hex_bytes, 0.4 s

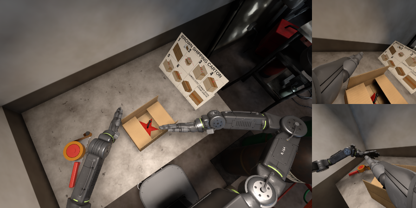R 147 739 96, -47 47 -75, -84 2 54, 25, tips 47 87 62, 22 121 82, 3 129 86, -15 121 82, -34 104 71. L -70 808 197, 77 58 27, 43 -17 -88, 25, tips 47 -87 63, 22 -121 81, 3 -128 86, -15 -122 82, -34 -103 72. Base. Camera 1821, 8 94 34, 100 -8 0

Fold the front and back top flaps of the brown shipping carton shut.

63177398F90D545602B1380080080080080080080080080080080080080080080071D7B18446455F59DFAF7800800800800800800800800800800800800800800800800800800
